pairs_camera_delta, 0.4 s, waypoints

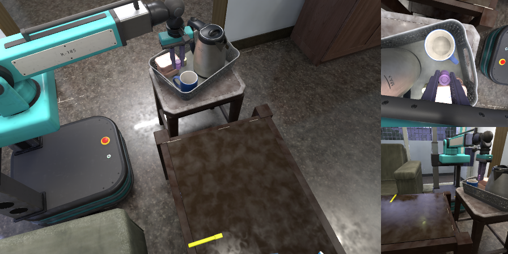R -55 -275 1071, 1 52 86, -94 30 -17, 26. Camera 1432, 0 -51 -86

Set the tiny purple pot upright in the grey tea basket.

position x=+0 y=+35 z=+58 rotation rx=+0.0 ry=+0.0 rz=+0.0 grip=-26
